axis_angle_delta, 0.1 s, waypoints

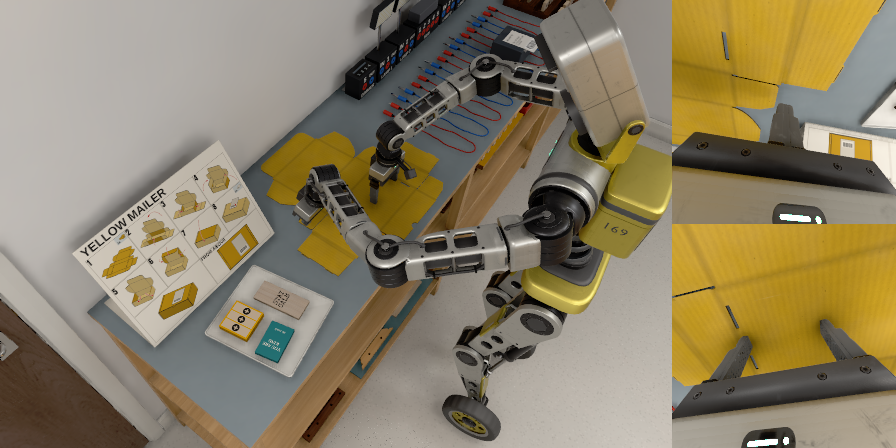R 488 10 15, 2 0 -100, 6 100 0, 96. L 593 247 55, 29 1 -96, 7 100 3, 0. Base. Camera 70 925 1184, 32 -50 -80, -85 -53 0

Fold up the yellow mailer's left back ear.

right position: -0.7 0.0 -1.8; rotation: 0.36 0.92 -0.18 1.1; gripper: 9.6
left position: 1.3 0.5 -1.4; rotation: -0.78 0.62 -0.14 2.8
base: 0.0 0.0 0.0
